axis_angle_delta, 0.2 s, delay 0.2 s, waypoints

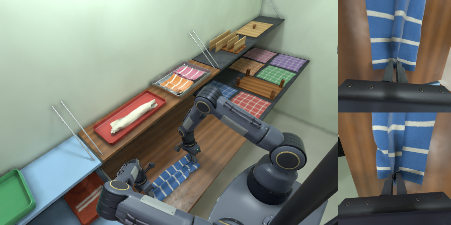R 450 -138 24, -27 8 -96, 96 -3 -27, 8. L 491 171 25, -28 -6 -96, -96 6 28, 7. Base. Camera 53 343 1013, 55 -48 -69, -72 -69 -10

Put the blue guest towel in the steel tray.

right position: 0.5 0.0 0.1; rotation: -0.86 0.22 0.47 0.2; gripper: 2.2
left position: 0.5 0.0 0.1; rotation: 0.95 -0.09 -0.31 0.2; gripper: 2.2
base: 0.0 0.1 0.0
